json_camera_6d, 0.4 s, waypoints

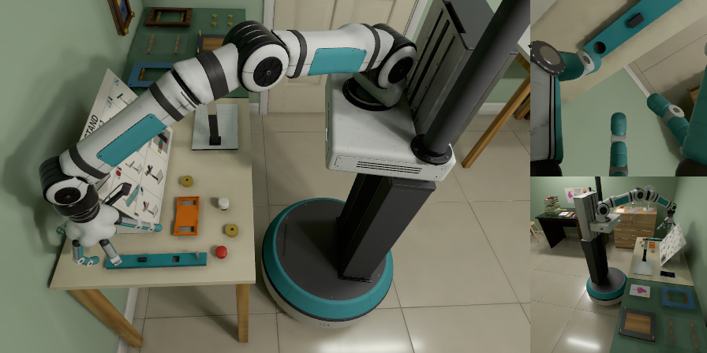R -369 163 804, -5 62 78, 5 78 -62, 62, tips 0 -39 146, 113 -37 129, 23 32 147, -23 32 147, -113 -36 129. Base. Camera 1647, 5 -62 -78
{"arm": {"position": [-0.369, 0.163, 0.804], "rotation": [0.997, -0.014, 0.070, 0.055, 0.784, -0.619], "gripper": 0.062, "thumb": [0.000, -0.039, 0.146], "index": [0.113, -0.037, 0.129], "middle": [0.023, 0.032, 0.147], "ring": [-0.023, 0.032, 0.147], "little": [-0.113, -0.036, 0.129]}, "base": [0.000, 0.000, 0.000]}

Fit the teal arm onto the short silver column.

{"arm": {"position": [-0.377, 0.202, 0.881], "rotation": [0.997, -0.014, 0.070, 0.055, 0.784, -0.619], "gripper": 0.063, "thumb": [0.000, -0.039, 0.146], "index": [0.113, -0.036, 0.129], "middle": [0.023, 0.032, 0.147], "ring": [-0.022, 0.031, 0.147], "little": [-0.113, -0.036, 0.128]}, "base": [0.000, 0.000, 0.000]}
